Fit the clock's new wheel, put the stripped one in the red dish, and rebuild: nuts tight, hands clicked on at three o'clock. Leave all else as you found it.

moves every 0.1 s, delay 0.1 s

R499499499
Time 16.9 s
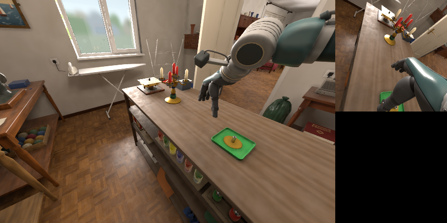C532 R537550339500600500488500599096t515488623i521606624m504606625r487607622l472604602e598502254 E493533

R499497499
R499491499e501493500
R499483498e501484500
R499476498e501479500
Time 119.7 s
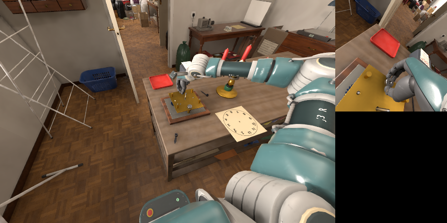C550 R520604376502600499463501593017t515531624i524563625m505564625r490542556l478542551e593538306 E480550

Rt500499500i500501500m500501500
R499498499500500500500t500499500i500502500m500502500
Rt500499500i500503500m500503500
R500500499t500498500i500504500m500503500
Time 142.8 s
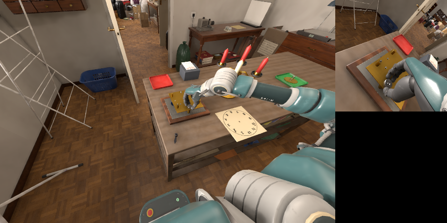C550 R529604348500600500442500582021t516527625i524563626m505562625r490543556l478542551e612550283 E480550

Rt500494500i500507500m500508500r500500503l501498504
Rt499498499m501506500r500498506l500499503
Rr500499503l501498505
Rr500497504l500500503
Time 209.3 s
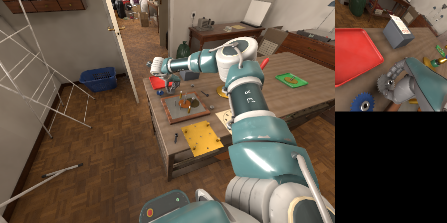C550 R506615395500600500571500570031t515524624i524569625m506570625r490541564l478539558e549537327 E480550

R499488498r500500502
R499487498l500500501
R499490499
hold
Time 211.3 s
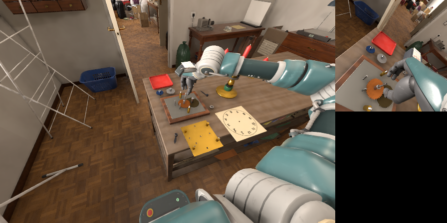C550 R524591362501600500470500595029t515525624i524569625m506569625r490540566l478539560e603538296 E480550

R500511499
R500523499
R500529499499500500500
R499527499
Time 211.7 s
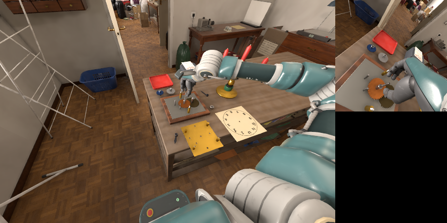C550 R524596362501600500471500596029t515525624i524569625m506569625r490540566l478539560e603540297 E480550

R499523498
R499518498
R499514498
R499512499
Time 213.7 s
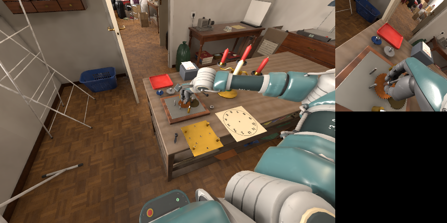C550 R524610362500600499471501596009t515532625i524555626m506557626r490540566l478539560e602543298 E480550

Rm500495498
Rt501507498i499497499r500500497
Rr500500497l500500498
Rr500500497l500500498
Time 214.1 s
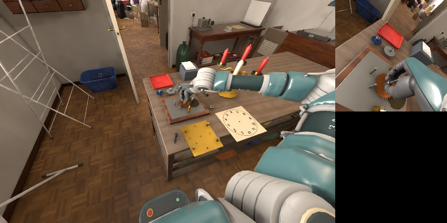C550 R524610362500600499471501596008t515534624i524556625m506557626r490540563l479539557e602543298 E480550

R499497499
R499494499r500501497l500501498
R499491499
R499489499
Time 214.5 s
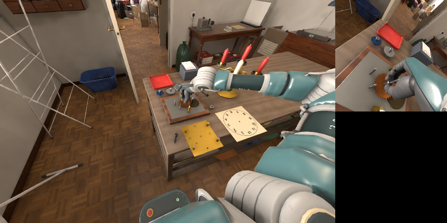C550 R524608362500600499471501596008t516533624i524556626m506557626r490541559l479540554e602543298 E480550

R499486498t500507498r499501499l500501499
R499482498
R499479499t500508497i499496498r500501499l500501498
R499477499t500509497i499495498m500494497r500501498
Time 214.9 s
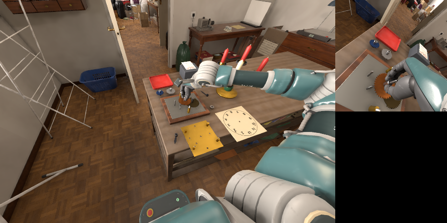C550 R524602362500600499471501596008t516534624i524556626m506557626r490542558l478541553e602542297 E480550

R500477499t500510497
R500478499r500501499
R499478499
R499478499
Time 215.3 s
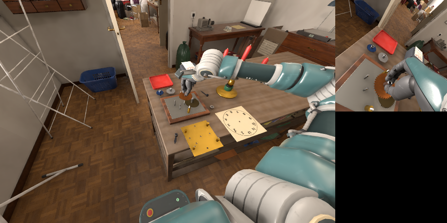C550 R524592362500600499471501596007t516534624i524555625m507557626r490543556l478541551e603540296 E480550

R499478499
R500480498
R499486498
hold
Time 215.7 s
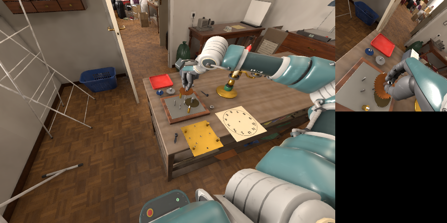C550 R524585362500600499471501596007t516534624i524555625m507557626r490543556l478541551e603538296 E480550

hold
hold
R500496513500501500500
R500494528500503500500
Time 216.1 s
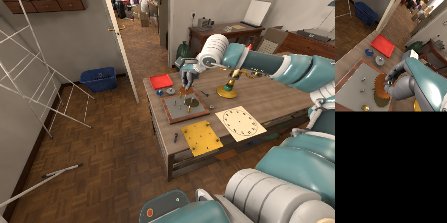C550 R524584364500600499471501596007t516534624i524555625m507557626r490543556l478541551e602538297 E480550

R500500540500503500500
R500509545501503500500
R501517545501504500500e479497520
R501523543501504500500e478499520
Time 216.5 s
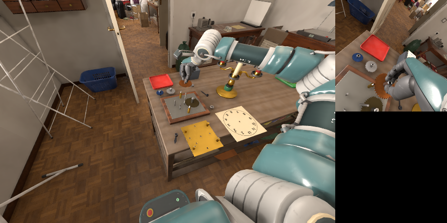C550 R525587383500600499476501597007t516534624i524555625m507557626r490543556l478541551e594535305 E480550

R501529539501504500500e478504520
R501534535501504500500
R500536530501504500500
R500535525501503500500
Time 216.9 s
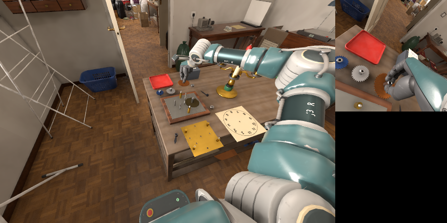C550 R525601398500600499481501598007t516534624i524555625m507557626r490543556l478541551e585538313 E480550

R500528517501502500500
R500521508
R500514502
R499510499
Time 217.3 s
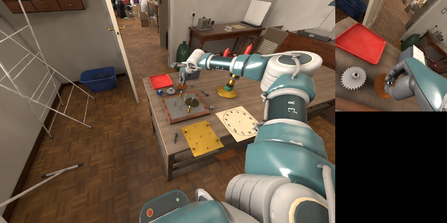C550 R525611403500600499483501599007t516534624i524555625m507557626r490543556l478541551e581541316 E480550

R499507499
R499505499
R500505498500501500500
R500505498
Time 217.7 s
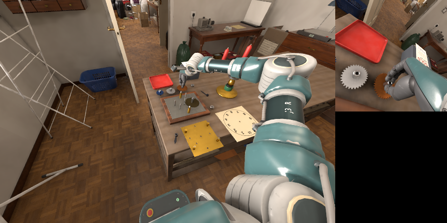C550 R525614404500600500483500599007t516534624i524555625m507557626r490543556l478541551e580543317 E480550

hold
Rt500507498i500497499m499496498
R499501499t500503500i500499500m500499500
Rt500499500i500501500m500501500
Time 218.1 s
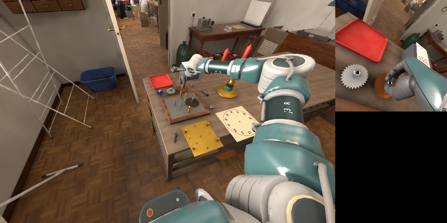C550 R525615404500600500484500599007t516533624i524555625m506556625r490543556l478541551e580544317 E480550

Rt500499500i500502500m501502500
R500500498t500498500i500503500m500502500
Rt500498500i500503500m500503500
Rt500495500i500507500m500507500r500499501l500499501
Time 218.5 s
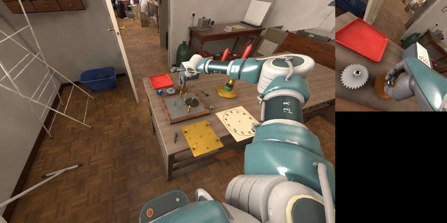C550 R525615404500600499484501599013t515531625i524558625m507559626r490543556l478541551e580544317 E480550

Rt500491500i500511500m500511500r500498504l500499504
Rt500494500i500510500r500499503l500499503
Rr500499507l501499506
hold
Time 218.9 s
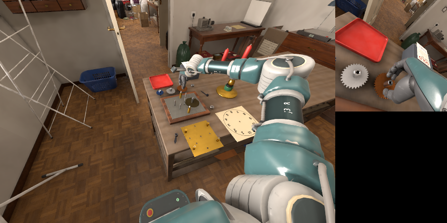C550 R525615404500600499484501599030t515524625i524569625m507569626r490541560l478540555e580544317 E480550

Rl501499504
Rr500500502
R499494499
R499490499
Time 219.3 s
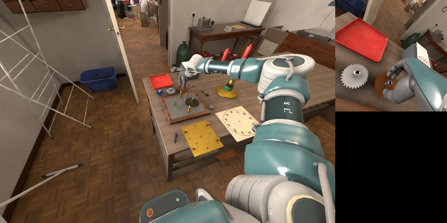C550 R525615404500600499484501599032t515523625i524570625m507570626r490541565l479539559e580544317 E480550

R499487498
R500488498
hold
R499497499
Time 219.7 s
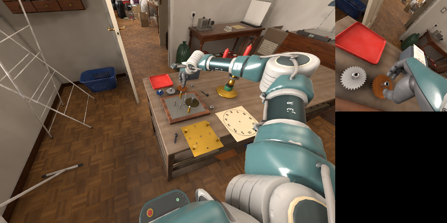C550 R525610404500600499484500599032t515523625i524570625m507570626r490541565l479539559e581542316 E480550

hold
hold
R502489489t500502500m500499500
R506478478t500501500i500499500e517489487
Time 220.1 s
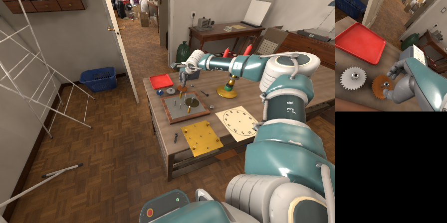C550 R526609402500600499484501599031t515524625i524570625m507570626r490541566l479539559e582541315 E480550

R509472467t500501500
R511475460
R512482456
R513488454
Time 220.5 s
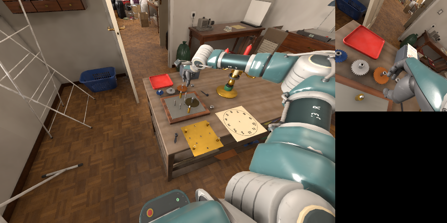C550 R530600390500600500484500599029t515525625i524569625m507569626r490541566l479539559e591538309 E480550

R513494453
R512497455499501500500
R509499463
R506499473
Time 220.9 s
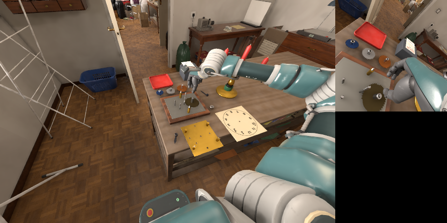C550 R535597370500600500485500599029t515525625i524569625m507569626r490541566l479539559e605543294 E480550

R503499485
hold
hold
hold
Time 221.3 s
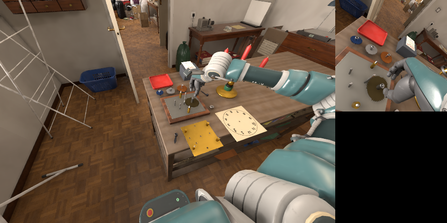C550 R536597366500600499485501599029t515525625i524569625m507569626r490541566l479539559e607544292 E480550

R500511499
R500522499
R500524499e501501500
R499518499501500500500
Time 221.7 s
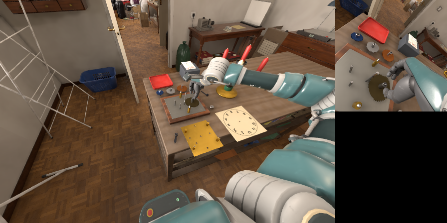C550 R536603366500600499485501599029t515525625i524569625m507569626r490541566l479539559e607545292 E480550

R499514499
R499513498
R499507499
hold
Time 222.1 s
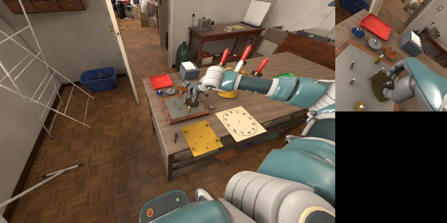C550 R536610366500600499485501599029t515525625i524569625m507569626r490541566l479539559e606546293 E480550

hold
Rt500503500i500498500m500497500
Rt500505500i500495500m500494500
Rt500505500
Rt500505500i500495500m500494500
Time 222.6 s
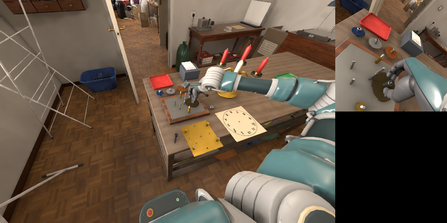C550 R536610366500600500485500599024t515527625i524567625m507566626r490541566l479539559e606546293 E480550

Rt500504500i500495500m500494500
Rt499505500i500495500m500494500
Rt499505500i500495500m500494500
Rt500500499i500495500m500494500
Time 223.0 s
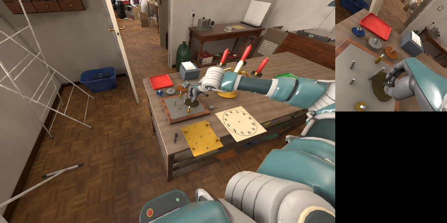C550 R536610366500600500485500599013t515532625i524560625m507559626r490541566l479539559e606546293 E480550

R500500499t500499499i500495500m500499499
Ri500495500
Ri500494500
Rt500506499i499499499m499495499
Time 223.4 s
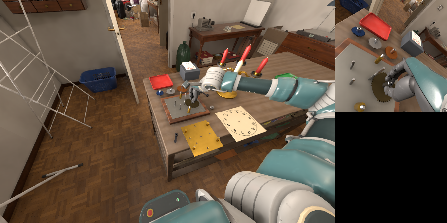C550 R536610366500600500485500599010t515531624i524555626m507557626r490541566l479539559e606546293 E480550

Rt500508498i499499498r500500497l500500498
hold
Rt501508498i499497499m500495498r500500497l501500497
R499496499r500500497
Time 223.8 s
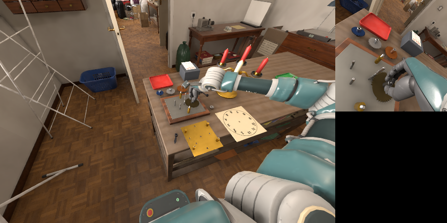C550 R536610366500600500485500599008t515532624i524555625m506556626r490541563l479539558e606546293 E480550

R499494499t500507499l501501498
R499492499r500500497l500500498
R499490498
R499487498r499501498l500501498
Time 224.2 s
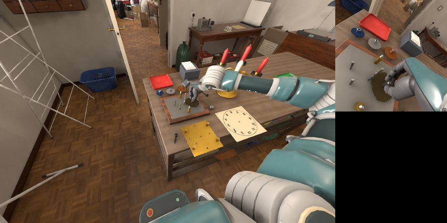C550 R536609366500600500485500599008t516532625i524554626m506556626r491540560l479540555e606546293 E480550

R499484499t500507498
R500481499t500508497i499496498m500494497r500501498l500501498
R499479499t500509497r500501498l500501498
R499479498t500510497i499496498
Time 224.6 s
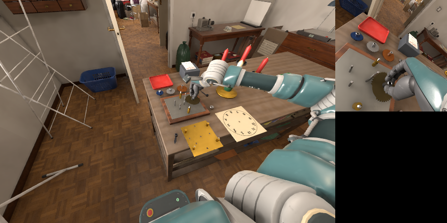C550 R536603366500600500485500599008t516532625i524554625m506555626r490541558l479541553e607545292 E480550

R499478499r500501499l500501499
R500478499
R500479499
R499480499
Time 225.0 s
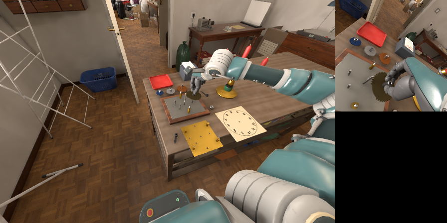C550 R536593366500600500485500599007t516532624i524554625m507555626r490542556l478542551e607544291 E480550

R499481498
R499487498
hold
R499499499
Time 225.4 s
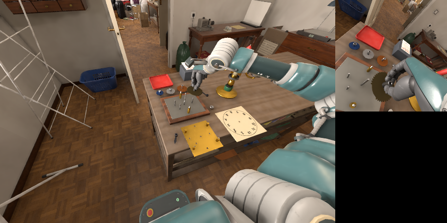C550 R536587366500600500485500599007t516532624i524554625m507555626r490542556l478542551e607543292 E480550

hold
R498498500
R492492506e493490507
R484487514
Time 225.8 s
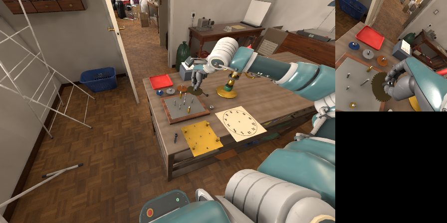C550 R536587366500600500485500599007t516532624i524554625m507555626r490542556l478542551e606543292 E480550

R475490525
R468500532
R466509535
R466514534501499500500t499510497i499497499m499493497r499501499
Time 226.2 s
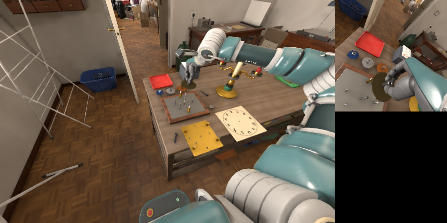C550 R525584378500600499485501599007t516532624i524554625m507555626r490542556l478542551e593534305 E480550

R467517533
R467518532e461500528
R468518533e459501526
R468518533
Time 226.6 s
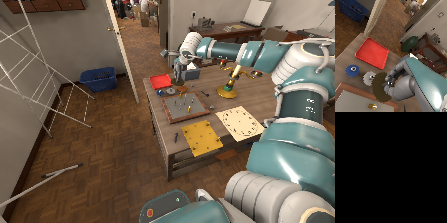C550 R513591391500600499484501599007t515533624i523555625m506555626r490543556l478542551e581533314 E480550

R468518533
R467518533
R468518533
R470517531501499500500
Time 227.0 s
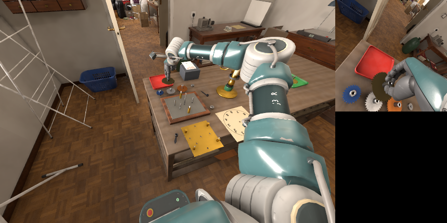C550 R498600408500600499484501599007t515533624i523555625m506555626r490543556l478542551e557539326 E480550

R476513525
R483509517
R492504508
hold
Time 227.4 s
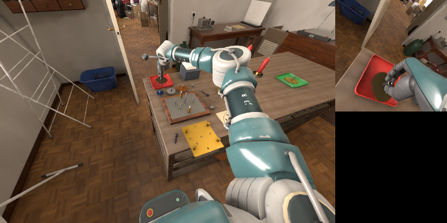C550 R489605417500600500483501598007t515533624i523555625m506555626r490543556l478542551e546544328 E480550

hold
hold
R498505502
R496511504t498509497m500493496
